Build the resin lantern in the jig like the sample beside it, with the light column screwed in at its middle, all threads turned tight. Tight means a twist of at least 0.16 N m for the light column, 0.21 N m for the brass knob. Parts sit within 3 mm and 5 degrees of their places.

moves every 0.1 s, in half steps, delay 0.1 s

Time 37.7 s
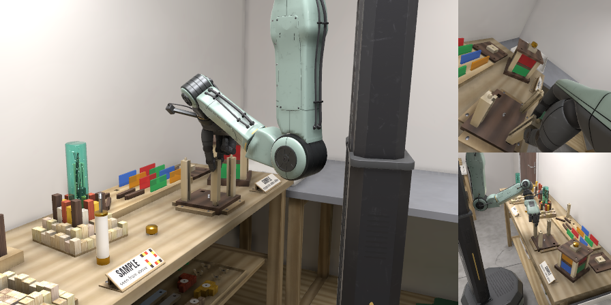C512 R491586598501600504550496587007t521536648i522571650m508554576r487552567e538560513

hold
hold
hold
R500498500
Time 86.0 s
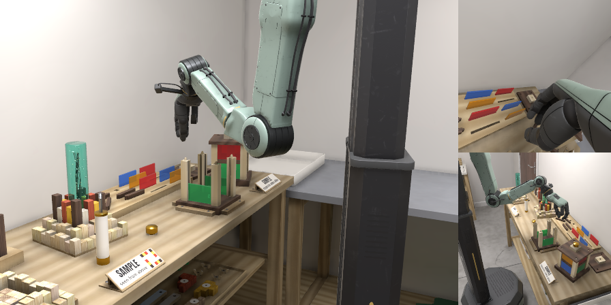C512 R462571634495599515479484596016t520539649i531574651m508574649r487548580e521552533

R472522556502464502500
R472520556500464502500
R472520556500464502500
R470522558502464502500
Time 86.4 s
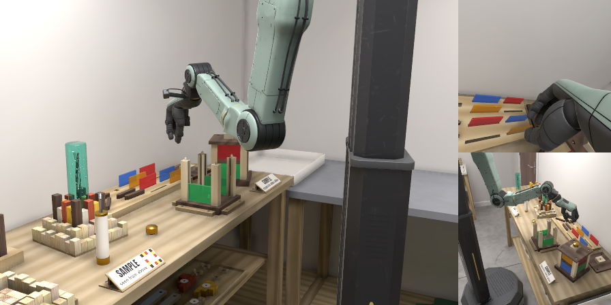C512 R455575646492599514453484587016t520539649i531574651m508574649r487548580e518549544

R470526558502464502500
R472534556500464502500
R473542551500464500500
R477552544500466500500
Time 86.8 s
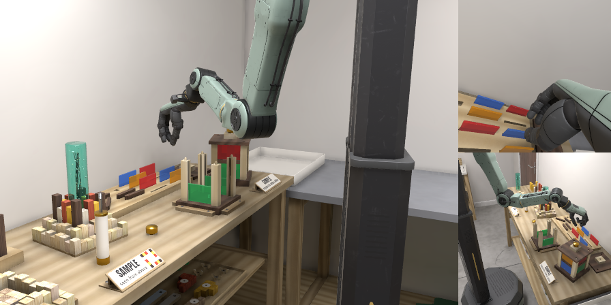C512 R448582659488599512430483570016t520539649i531574651m508574649r487548580e514544559

R481560535500468502500
R487566524500470502500
R493568514500474502500
R497566505500478502500
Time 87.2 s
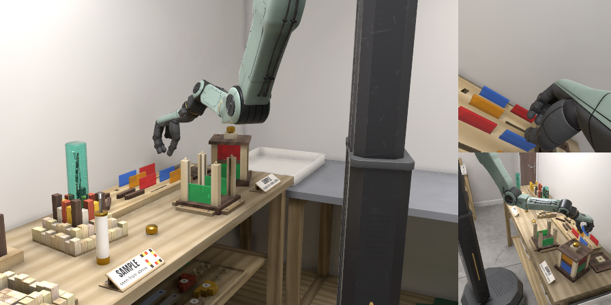C512 R445595667485599509415483550016t520539649i531574651m508574649r487548580e512537572

R498558500500488500500
R500546498
R500536498
R500528498
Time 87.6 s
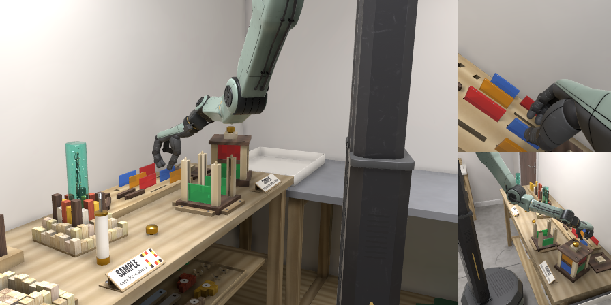C512 R444606667485599508412483544016t520539649i531574651m508574649r487548580e510533576

R500514498
hold
hold
Rt500502500i500496499m500498500
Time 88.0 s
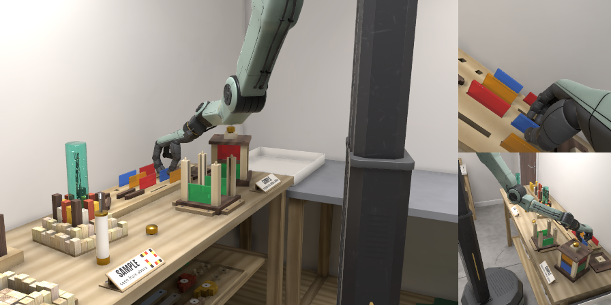C512 R444609667484598508412483544016t520539649i531574650m508574649r487548580e510533576

Rt500505500i500493499m500496500
hold
Rt500505500i500495500m500496500
Rt500504500i500496500m500496500
Rt500502500i500496500m500496500
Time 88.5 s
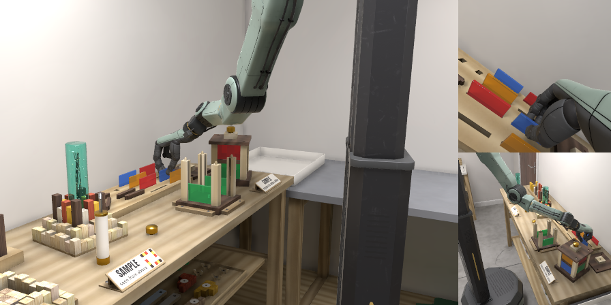C512 R444609667485598508412483544005t520544649i531567650m508569650r487548580e510533576

Rt500499500i500501500m500496500
Rm500498500
Rt500508498i499497499m500499499r500500499
Rt501516496i498492498m500497498r500500497
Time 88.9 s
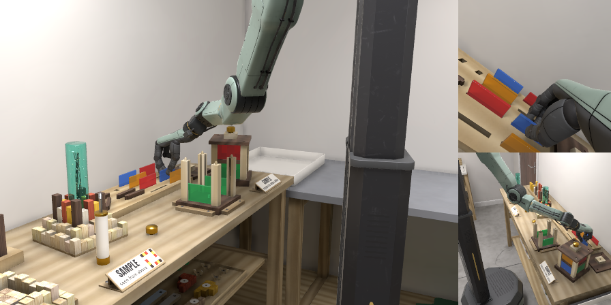C512 R444609667485598508412483544005t520542649i531567650m508566650r487548580e510533576

Rt502521493i498490497m500493496r500500496
Rt502518493
R500494500t502518493i498490496m499491496r500500496
R500478500
